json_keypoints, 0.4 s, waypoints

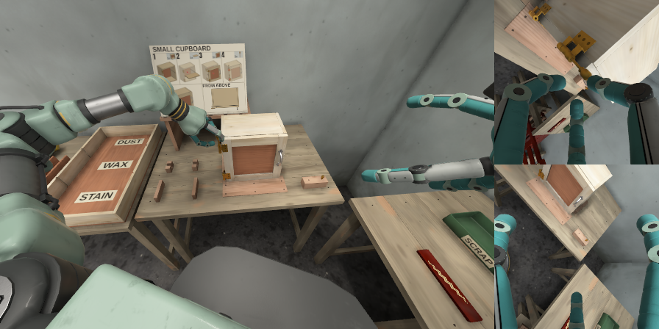R 373 -149 482, 58 46 -67, 70 -70 12, 142, tips 0 -82 147, 71 41 147, -71 41 147. L 544 295 287, 44 -39 -81, 88 37 30, 30, tips 0 23 147, 20 -12 147, -20 -11 147. Base. Head 19 45. Camera 102 27 663, 66 23 -71, 32 -95 0
{"right": {"points": [303.1, -204.6, 562.5, 316.3, -92.2, 472.1, 429.6, -206.4, 492.0], "thumb": [0.0, -81.8, 146.7], "index": [70.7, 40.8, 146.7], "middle": [-70.7, 40.8, 146.7]}, "left": {"points": [491.1, 341.7, 383.5, 565.7, 303.9, 293.9, 521.8, 285.2, 279.2], "thumb": [0.0, 23.0, 146.7], "index": [20.2, -11.6, 146.9], "middle": [-19.7, -11.2, 147.0]}, "base": [0.0, 0.0, 0.000], "head": [0.327, 0.790]}

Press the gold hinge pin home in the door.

{"right": {"points": [303.1, -204.6, 562.4, 316.4, -92.2, 472.1, 429.7, -206.4, 492.1]}, "left": {"points": [490.5, 341.4, 371.8, 565.3, 303.6, 282.3, 521.1, 284.8, 267.5], "thumb": [0.0, 23.1, 146.7], "index": [19.4, -11.4, 147.0], "middle": [-19.8, -11.2, 147.0]}, "base": [0.1, -0.1, 0.000]}
